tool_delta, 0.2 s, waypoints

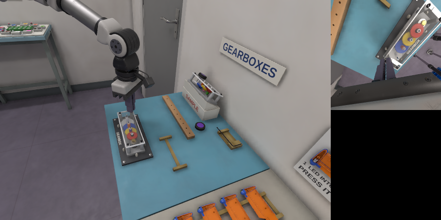R -103 375 469, 0 100 0, -38 0 -93, 4. Base. Camera 444, 3 63 78, 100 -5 0

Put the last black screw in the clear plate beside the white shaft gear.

R500500500500500501496 B500500500
